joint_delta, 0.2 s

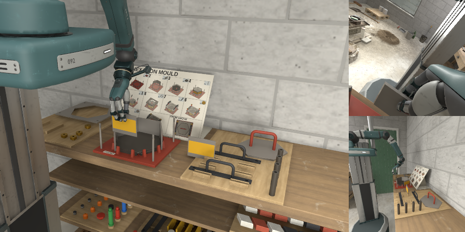R joints -96 73 76 67 -161, 38 429 167, 20 0 -98, -15 -99 -3, 0, tips 16 42 124, 22 56 125, 3 57 125. Torso joints 965. Base. Camera 476 -495 553, -25 90 -35, 96 27 3

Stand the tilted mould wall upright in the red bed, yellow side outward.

R503534460522490500t506528486i498480491m501489495
